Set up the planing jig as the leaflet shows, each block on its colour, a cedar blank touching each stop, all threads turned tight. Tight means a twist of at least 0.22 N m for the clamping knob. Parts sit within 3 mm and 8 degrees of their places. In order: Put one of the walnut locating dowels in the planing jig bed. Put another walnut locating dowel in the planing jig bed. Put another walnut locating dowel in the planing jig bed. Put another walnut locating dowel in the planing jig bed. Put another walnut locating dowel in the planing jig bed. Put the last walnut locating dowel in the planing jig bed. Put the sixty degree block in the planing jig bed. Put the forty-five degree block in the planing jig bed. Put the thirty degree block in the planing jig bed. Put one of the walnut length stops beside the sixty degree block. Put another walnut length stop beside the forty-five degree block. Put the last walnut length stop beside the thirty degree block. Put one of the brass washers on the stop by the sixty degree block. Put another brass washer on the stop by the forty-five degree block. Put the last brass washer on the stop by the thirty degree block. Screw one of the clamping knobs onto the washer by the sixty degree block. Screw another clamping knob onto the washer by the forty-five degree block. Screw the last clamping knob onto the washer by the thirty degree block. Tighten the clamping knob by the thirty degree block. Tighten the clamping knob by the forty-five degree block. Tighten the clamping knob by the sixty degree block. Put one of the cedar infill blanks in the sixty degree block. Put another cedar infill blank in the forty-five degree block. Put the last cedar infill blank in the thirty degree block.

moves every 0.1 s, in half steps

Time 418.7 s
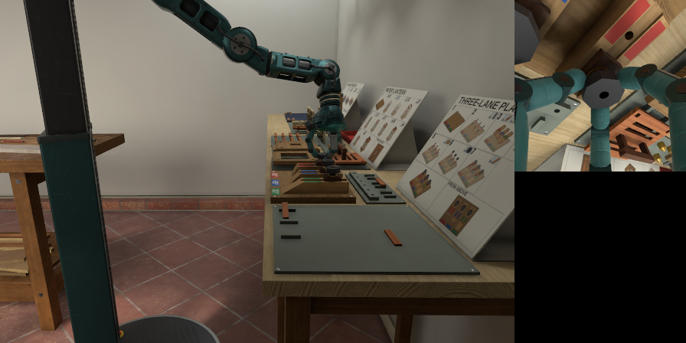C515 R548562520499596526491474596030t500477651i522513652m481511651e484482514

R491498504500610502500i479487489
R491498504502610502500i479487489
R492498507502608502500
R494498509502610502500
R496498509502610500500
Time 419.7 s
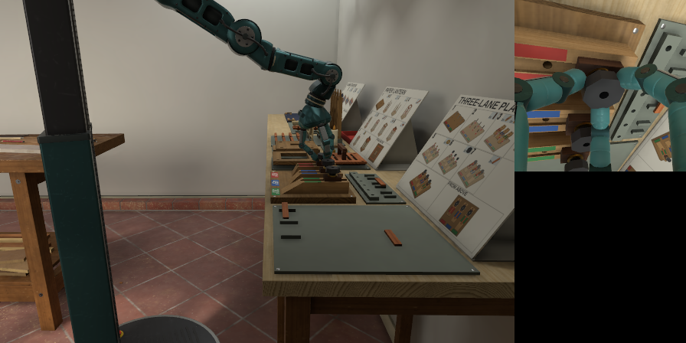C515 R546562520523596488587474459030t500477651i522513652m481511651e487478513

R507498508502610498500i480486489m517491492
R507498508502606498500i480486489m517491492
R507498506502590498500i479486488m517491491
R507498504502572498500t500512495i481487490m515493493
R507498504500564498500t500513495i479486489m517491492
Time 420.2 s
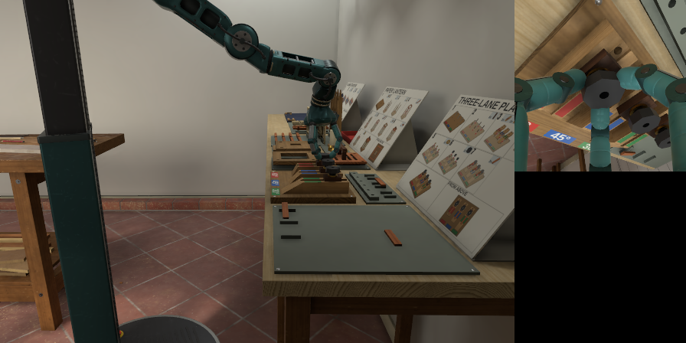C515 R546562521505597474522474406031t500477651i522513652m481511651e485480512

R508498502500564498500t500513494i479486488m517492491
R506500501501564496500i479486488m517492491
R506498501498564498500i479486488m517492491
R506498499498562498500i480486489m517492492
R506498499500556498500i480486488m517492492
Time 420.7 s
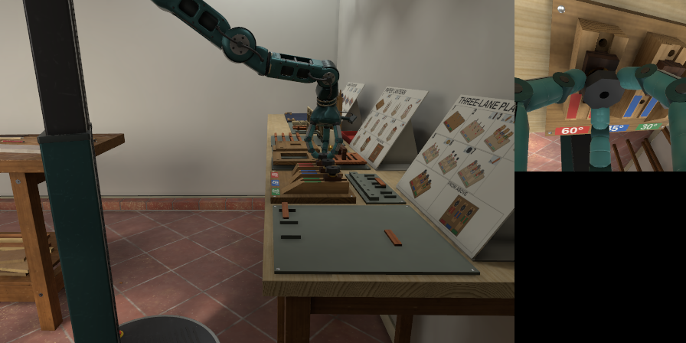C515 R547562521490596476465473410030t500477651i522513652m481511651e484483512

R504498499500536498500i480486488m517492492
Ri479486488m517492492
Ri480486488m517492492
Ri480485488m517492492
R504498499498506498500t501513494i480485488m517492492
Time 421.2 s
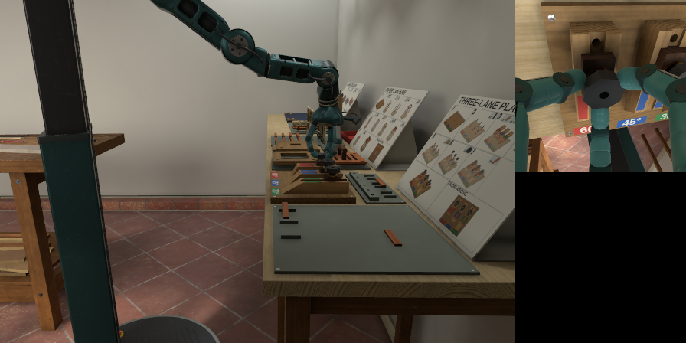C515 R547562521486597478451474417030t500477651i522513652m481511651e483483512

R504498499498528498500t501513494i480485488m517493492
R505498497500552500500t501513494i480485488m517493492
R505498497500562500500t501513494i480485488m517493492
R505498497498560500500t501513494i480485488m517493492
R503498497498538498500t501513494i480485488m517493492
